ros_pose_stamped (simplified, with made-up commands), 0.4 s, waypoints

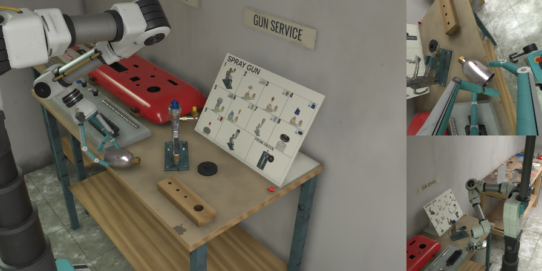R 339 -59 47, 34 -47 -82, -48 66 -58, 87, tips 0 53 154, 42 24 199, -42 25 199. Base. Camera -129 -1076 814, 53 65 -54, 78 -63 0
pose: {position: {x: 0.3391, y: -0.0590, z: 0.0473}, orientation: {x: -0.294, y: 0.906, z: -0.290, w: 0.092}}
gripper: {position: 0.0873}
thumb: {thumb_x: 0.0000, thumb_y: 0.0530, thumb_z: 0.1542}
index: {index_x: 0.0419, index_y: 0.0244, index_z: 0.1991}
middle: {middle_x: -0.0420, middle_y: 0.0246, middle_z: 0.1994}
base: {forward: 0.0000, left: 0.0000, turn_left: 0.000}

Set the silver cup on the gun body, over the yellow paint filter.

pose: {position: {x: 0.3387, y: -0.0590, z: 0.0440}, orientation: {x: -0.295, y: 0.906, z: -0.289, w: 0.092}}
gripper: {position: 0.0745}
thumb: {thumb_x: 0.0000, thumb_y: 0.0527, thumb_z: 0.1547}
index: {index_x: 0.0329, index_y: 0.0194, index_z: 0.1991}
middle: {middle_x: -0.0330, middle_y: 0.0186, middle_z: 0.1993}
base: {forward: 0.0000, left: -0.0001, turn_left: 0.000}
